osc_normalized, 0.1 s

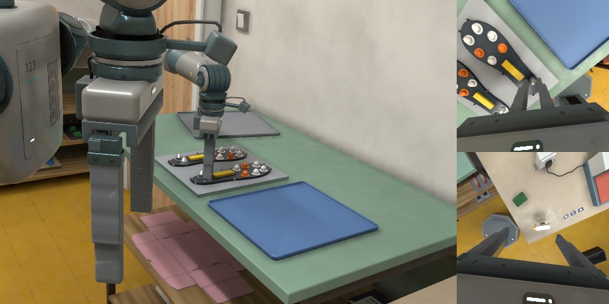R 393 -455 321, 0 0 -100, 0 -100 0, 128. L 420 364 44, 0 0 -100, -2 -100 0, 23. Base. Camera 503 -921 595, -2 93 -36, 100 5 7

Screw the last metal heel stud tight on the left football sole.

[0.000, 0.000, 0.000, 0.000, 0.000, 0.000, -1.00, 0.000, 0.000, 0.000, 0.001, -0.001, 0.336, 0.64, 0.000, 0.000, 0.000]
